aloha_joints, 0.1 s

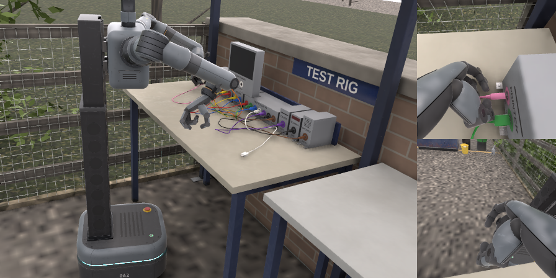R joints 83 110 -104 120 -86 102 45, 279 -436 990, 4 -47 -88, -97 19 -15, 18, tips 17 23 108, 26 71 109, 6 44 75, -13 40 67. L joints 50 91 -75 83 -105 57 -28, 536 535 874, 57 -10 -81, 50 -74 45, 6, tips 17 -30 107, 25 -62 109, 6 -44 75, -13 -40 66. Torso joints 678. Base. Camera -25 -1766 1568, 24 88 -41, 97 -23 7
[0.865, 1.589, -1.312, 1.449, -1.836, 0.990, -0.494, 0.06, 0.017, -0.030, 0.107, 0.025, -0.062, 0.109, 0.006, -0.044, 0.075, -0.013, -0.040, 0.066, 1.457, 1.920, -1.820, 2.095, -1.496, 1.779, 0.780, 0.19, 0.017, 0.023, 0.108, 0.026, 0.071, 0.109, 0.006, 0.044, 0.075, -0.013, 0.040, 0.067, 0.678, 0.000, 0.000, 0.000]

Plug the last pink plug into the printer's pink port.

[0.865, 1.590, -1.312, 1.452, -1.837, 0.991, -0.492, 0.00, 0.017, -0.034, 0.107, 0.025, -0.057, 0.109, 0.006, -0.043, 0.075, -0.013, -0.040, 0.066, 1.457, 1.921, -1.820, 2.095, -1.496, 1.779, 0.780, 0.19, 0.017, 0.022, 0.108, 0.026, 0.071, 0.109, 0.006, 0.044, 0.075, -0.013, 0.040, 0.067, 0.678, 0.000, 0.000, 0.000]
